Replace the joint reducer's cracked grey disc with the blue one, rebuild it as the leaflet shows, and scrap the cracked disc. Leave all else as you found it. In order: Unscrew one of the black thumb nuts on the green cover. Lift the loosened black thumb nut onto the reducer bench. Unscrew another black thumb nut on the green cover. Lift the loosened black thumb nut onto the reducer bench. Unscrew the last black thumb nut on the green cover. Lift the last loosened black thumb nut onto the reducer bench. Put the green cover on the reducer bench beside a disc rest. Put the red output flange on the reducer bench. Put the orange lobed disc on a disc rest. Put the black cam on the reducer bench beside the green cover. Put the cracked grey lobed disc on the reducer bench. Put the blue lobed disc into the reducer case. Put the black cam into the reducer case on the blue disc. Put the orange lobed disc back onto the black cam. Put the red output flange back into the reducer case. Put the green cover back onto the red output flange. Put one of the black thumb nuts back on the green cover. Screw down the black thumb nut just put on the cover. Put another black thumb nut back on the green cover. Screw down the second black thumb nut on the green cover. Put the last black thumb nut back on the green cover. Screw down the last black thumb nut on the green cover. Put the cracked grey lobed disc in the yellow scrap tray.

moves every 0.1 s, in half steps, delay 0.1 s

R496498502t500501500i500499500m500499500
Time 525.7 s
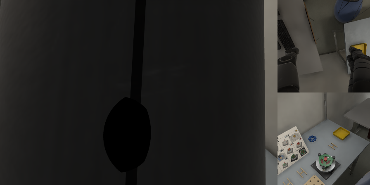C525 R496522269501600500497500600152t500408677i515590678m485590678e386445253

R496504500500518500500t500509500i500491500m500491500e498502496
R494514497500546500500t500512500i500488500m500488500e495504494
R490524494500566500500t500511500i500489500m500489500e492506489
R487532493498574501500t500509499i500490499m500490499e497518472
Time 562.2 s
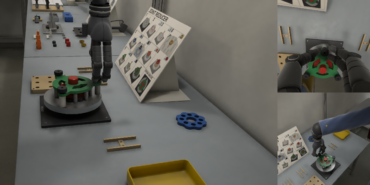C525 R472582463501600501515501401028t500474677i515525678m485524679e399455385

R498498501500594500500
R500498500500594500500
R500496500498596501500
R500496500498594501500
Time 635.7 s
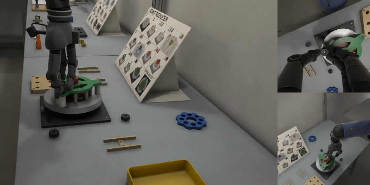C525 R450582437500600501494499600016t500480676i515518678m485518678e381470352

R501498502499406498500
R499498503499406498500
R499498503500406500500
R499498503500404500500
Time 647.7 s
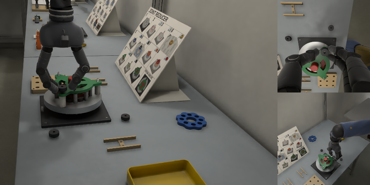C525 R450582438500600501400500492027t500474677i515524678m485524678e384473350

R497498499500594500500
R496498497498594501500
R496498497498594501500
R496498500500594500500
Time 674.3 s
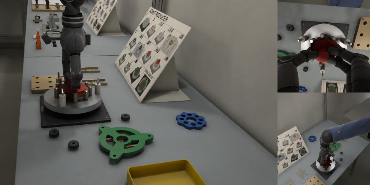C525 R454589456501600501469500595022t500475658i515520660m485518660e401472363

Rt500506498i500494498m500497498
R496494500
R496488500m500496498
R498482501
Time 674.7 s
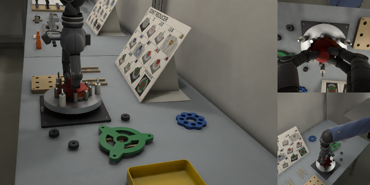C525 R454589456501600501469500595021t500476658i515520660m485519660e400472363

R498478501t500506498m500495498
R496474500i500493497
R496470500e485488501
R498460501m500494497
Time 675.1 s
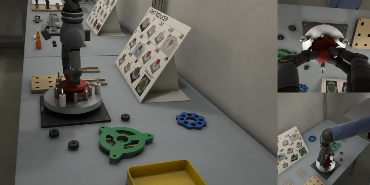C525 R453585456501600501469500595020t500477658i515520661m485519660e397470363

R498450501t500506497i500492497
R498450501
R496456502
R498472501
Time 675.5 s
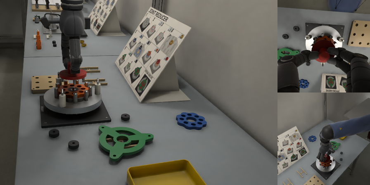C525 R454575456501600501469500595020t500477658i515519661m485518660e393465365

hold
hold
hold
R497492490
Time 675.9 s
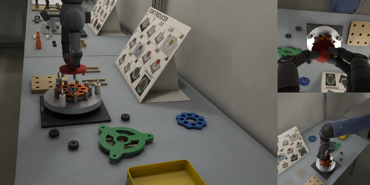C525 R454573456501600501469500595020t500477658i515519661m485518660e392465365

R498488474501500502500
R499490451
R501494429501500502500
R503494415e456522451
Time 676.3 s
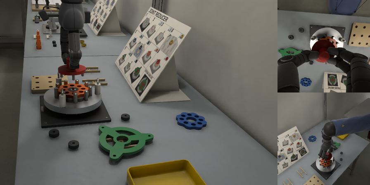C525 R454572448500600501469499595020t500477658i515519661m485518660e387469357

R504496403501502502500e432492470
R503496402e430486478
R503498402498500501500e446502470
R506516402e461520464
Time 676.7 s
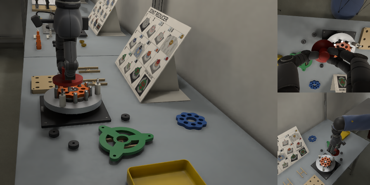C525 R455572427498600503469496595020t500477658i515519661m485518660e373469350

R506530404498500501500e471524466
R503542410499500503500e478528466
R502548418e483528468
R503554419498500501500e489530470
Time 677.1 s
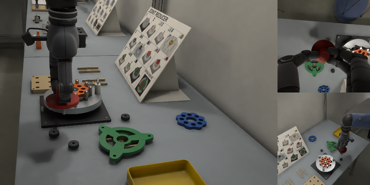C525 R457581406497600504469495595020t500477658i515519661m485518660e367475342

R502556422e491528473
R501554432500500500500e492526477
R501548445
R500542466
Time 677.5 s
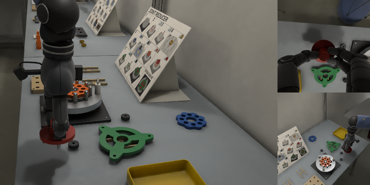C525 R458593390496600506469493595020t500477658i515519661m485518660e365481336

R498538483
R499526494
R500514500
R499504503
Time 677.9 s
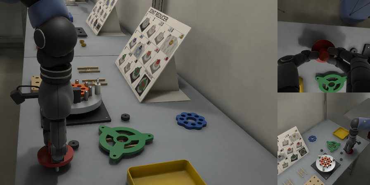C525 R458601387496600505469494595020t500477658i515519661m485518660e366484335

R496500502
hold
R498498501500500500500t500504499i500494497m500495497
Rt500501500i500498499m500498499
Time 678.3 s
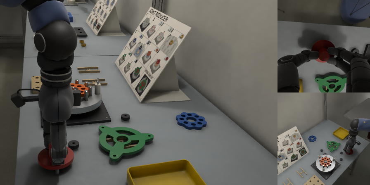C525 R458602387496600505469494595020t500477658i515519661m485518660e367484334

Rt500499500i500501500m500501500
Rt500498500i500502500m500502500
Rt500497500i500503500m500504500
Rt500496500i500504500m500505500
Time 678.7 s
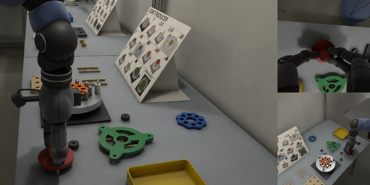C525 R458602387496600505469494595024t500474658i515521661m485520660e367484334

Rt500492500i500510499m500510500
Rt500495500i500508499m500508500
Ri500505499
hold
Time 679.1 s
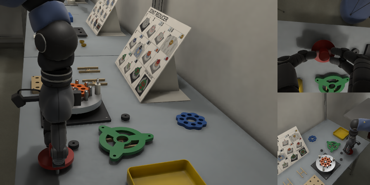C525 R458602387496600505469494595039t500468658i515530660m485529660e367484334

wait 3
Rt500501500
hold
hold
R497482499
R498466501t500496501i500504500m500504500
R497442504t500492506i500512511m500513511
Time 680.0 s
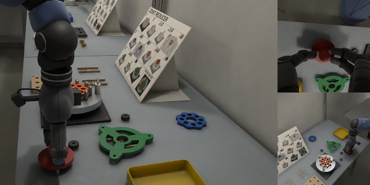C525 R458600387496600505469494595038t500469658i515530660m485530660e366483335

R497426511500502500500t500485516i500515516m500515516
R494428541500506500500t500480516i500520515m500520515
R492440576498510501500t500485511m500513508
R493454594497512499500i500508503
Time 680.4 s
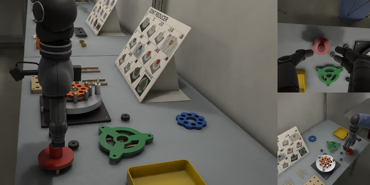C525 R458586393497600505472495596076t500451674i515549676m485549676e365477340

R494460600499512498500
R492466601500514500500e538486525
R490472602500514500500t500499500
R491482604499514498500
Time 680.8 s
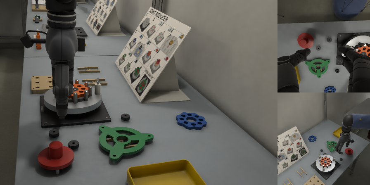C525 R456578415498600502482497598086t500446676i515554678m485554678e372472346

R492490606501514497500
R490494607502514499500t500499500
R489494605500514500500
R491498595500514500500
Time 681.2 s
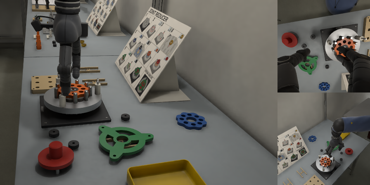C525 R455576438500600501492499600087t500445677i515554678m485554678e385468357

R492500583502514499500
R493504565502512499500e534494530
R495510550502508499500e528496524
R495512530
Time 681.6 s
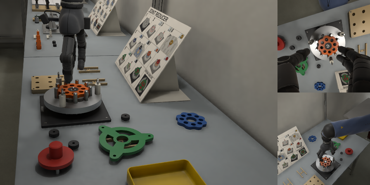C525 R454576455501600499502501600087t500445677i515554678m485554678e392464366

R496510513
R496506502
R498502501502502499500
R498500501
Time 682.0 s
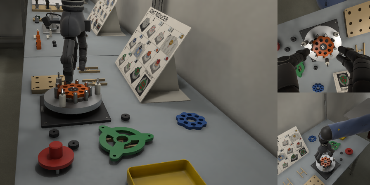C525 R454579458501600500503500600087t500445677i515554678m485554678e394465367

hold
hold
hold
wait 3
R497504499
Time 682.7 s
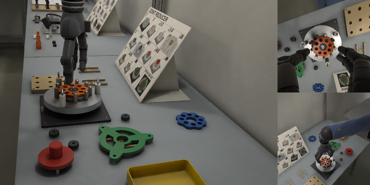C525 R454579458501600501504499600087t500445677i515554678m485554678e394465366

R496512497
R497518499
R498524501
R496530502
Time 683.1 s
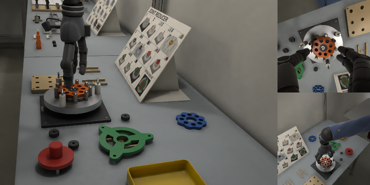C525 R454584457501600501504499600087t500445677i515554678m485554678e397467366

R496534500
R497530499
R498522501
R496516502
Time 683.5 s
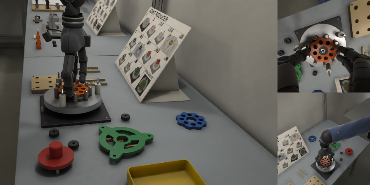C525 R454591457501600501504499600087t500445677i515554678m485554678e400470365

R498512501
R497508499
hold
hold
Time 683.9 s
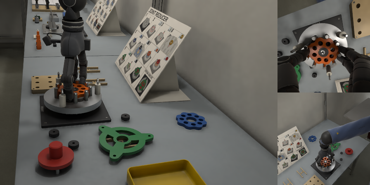C525 R454592457501600500504500600088t500444676i515555678m485554678e401471366

Ri500499500
R498502501m500495500
hold
Rm500499500
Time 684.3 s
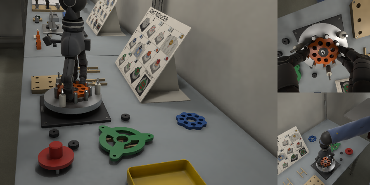C525 R454592457501600500504500600088t500444676i515555678m485553678e402470366

Rt500506500i500496500m500498500
R497502499t500511500i500493500m500494500
Rt500514500i500490500m500491500
hold
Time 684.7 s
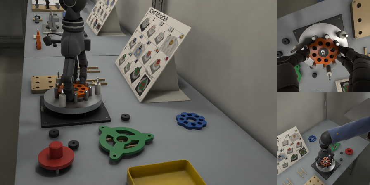C525 R454592457501600500504500600085t500445676i515553678m485553678e402470366

Rt500514499i500490499m500490499
R496498502
R496492502m500490499
R498486501
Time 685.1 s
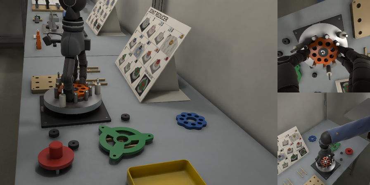C525 R454592457501600500504500600084t500446676i515553678m485552678e401470366

R497480499
R496476500
R496476502
R498472501
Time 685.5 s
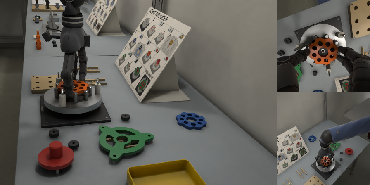C525 R454588457501600501504499600084t500446676i515553678m485552678e399469365

R498464501
R498456501
R496454502
R496464502
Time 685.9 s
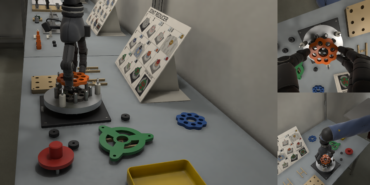C525 R454580457501600501504499600084t500446676i515553678m485552678e395466365

hold
hold
R499498498
R497496499
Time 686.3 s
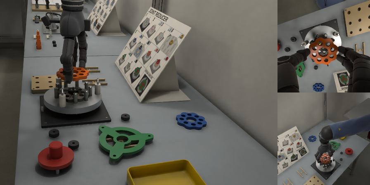C525 R454578457501600501504499600084t500446676i515553678m485552678e394465366

hold
R497496504
R499492512
R501486524
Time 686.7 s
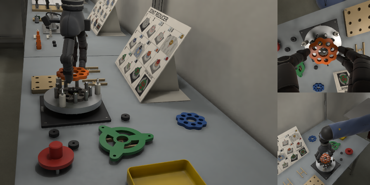C525 R454578458501600501504499600084t500446676i515553678m485552678e394465367

R507486548e529492534
R509492570e556506543
R511496587500498500500e562502558
R516498595e552488574
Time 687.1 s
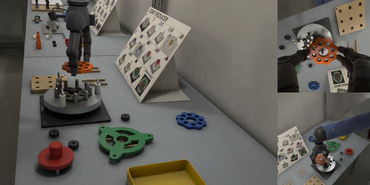C525 R456576472501600500503500600084t500446676i515553678m485552678e403463378

R514498601e546482584
R513504599e546488584
R512522593502500499500e551498581
R512542584e553510576
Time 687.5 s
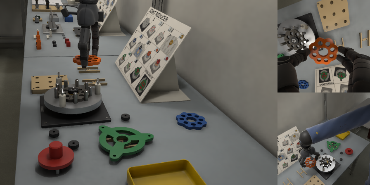C525 R460579494501600499503501600084t500446676i515553678m485552678e413458398

R512560575502500499500e557520570
R509566565e560528559
R505564554e570550538
R504560543e577570518
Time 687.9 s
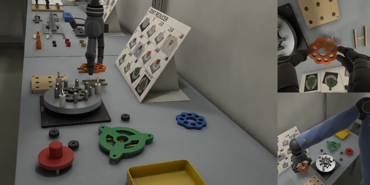C525 R463593509501600498503502600084t500446676i515553678m485552678e426464413

R502552526e570572500
R500540513e554564492
R498526505e539550489
R496514502e525536492
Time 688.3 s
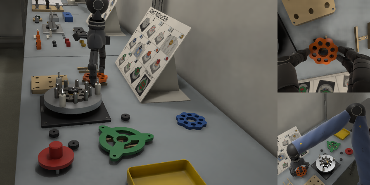C525 R463603513501600499503501600084t500446676i515553678m485552678e438477414

R496506500e515520494
R497502499e507512496
hold
R498498501t500510500i500493500m500493500
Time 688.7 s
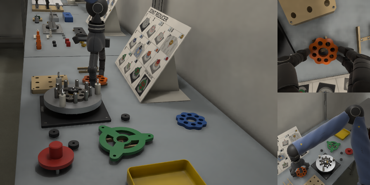C525 R463605513501600500503500600084t500446676i515553678m485552678e440479413

Rt500503500i500497500m500497500
Rt500499500i500501500m500501500
Rt500498500i500502500m500502500
Rt500497500i500503500m500503500
Rt500496500i500504500m500504500
Rt500494500i500506500m500506500
Rt500496500
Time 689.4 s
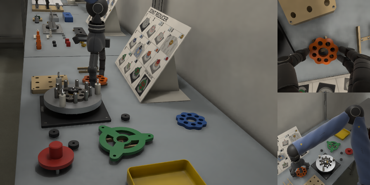C525 R463605513501600500503500600094t500440676i515557678m485557678e440479413

Ri500503500
hold
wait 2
R497482499
R497468499500496500500t500506500i500495500m500496500
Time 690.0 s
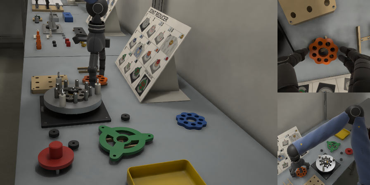C525 R463605513501600500503500600099t500439676i515560678m485560678e439478412

R496454493500478500500t500513500i500488500m500488500
R493450483500456500500i500488500m500488500
R493448474500438500500i500488496m500488496
R491452471500428500500t500509493i500488489m500488489
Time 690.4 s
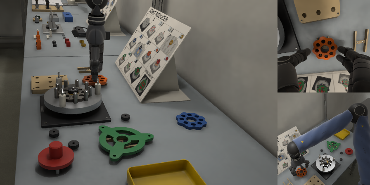C525 R463595510501600500480500598077t500450677i515550678m485549678e433473408

R492454468500422500500t500511487i500487483m500487483e472484467
R491456466498418501500t500512483i500488486m500489486e472484467
R491456466498416501500t500511488i500489492m500490492e468482469
R490458464498414501500i500497498m500497498e466482470
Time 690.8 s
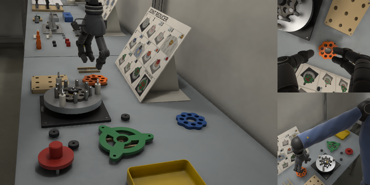C525 R462585503501600501427500568048t500463662i515533661m485533661e425469400

R491464462498412501500i500496499m500495499
R490468460498412501500t500502500i500498500m500497500
R489474458500414500500t500494505m500498500
R489482456500414500500t500500501
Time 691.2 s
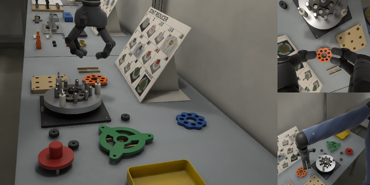C525 R460578494500600501400500508037t500469659i515529660m485528660e417465392

R489488454498414501500t500504498m500499499e475498466
R488492452497414499500t500509496i500497499m500497499e477500465
R488494452499414498500t500509496i500495498m500495498
R488494450500414500500t500500501i500500501m500500501
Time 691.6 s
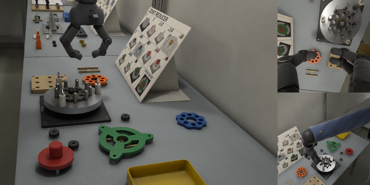C525 R458577483500600501416501445032t500472658i515527660m485527659e411465383

R487496448498412501500t500497501i500501501
R488498447497412499500
R488498447499414498500i500501500m500501500
R486500447500420500500
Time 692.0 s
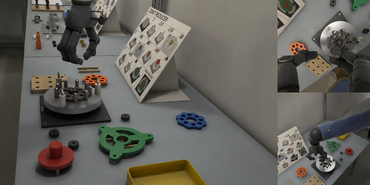C525 R456576472501600501468501405033t500471658i515527660m485527660e403465374

R487502446500424500500
R489506449499432498500e479520459
R489510456497444499500e486520464
R492510475498470501500e496514479
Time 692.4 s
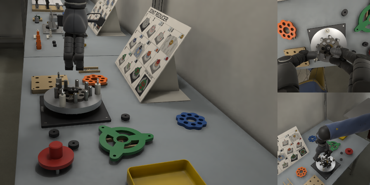C525 R454578460501600501523501403034t500471658i515527660m485527660e398469364

R495508491498492501500
R497506499
R498504501
hold
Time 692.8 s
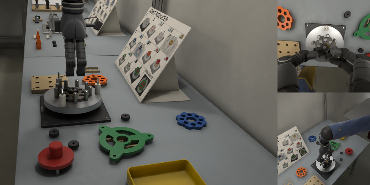C525 R453580457500600500531500405034t500471658i515527660m485527660e398470364

hold
hold
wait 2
R496504500500498500500
R493512499502494499500
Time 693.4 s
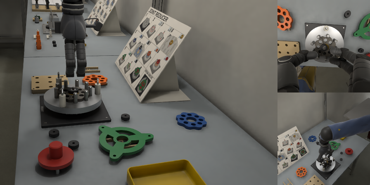C525 R453581457500600500532500405034t500471658i515527660m485527660e398470364

R496526500
R497534499
R498538501
R498534501
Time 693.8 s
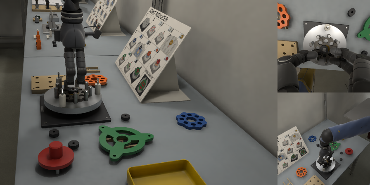C525 R453589457500600501533501406034t500471658i515527660m485527660e402473363

R496528500
R496522500
R496516502
R498512501
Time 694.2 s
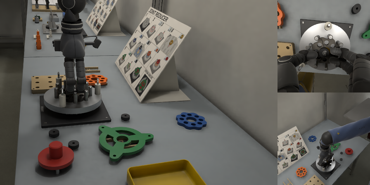C525 R453595457500600501534501406034t500471658i515527660m485527660e405476363

R498508501
R498506501500500500500
Rt500506500i500495500m500496500
hold
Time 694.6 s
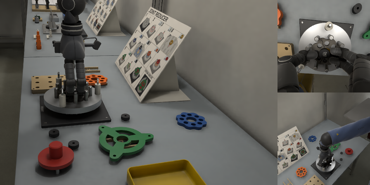C525 R453595457501600499533499406032t500472658i515527660m485527659e405475364

hold
R497502499t500503500i500495500m500496500
Rt500497500i500495500m500496500
Ri500501500m500496501
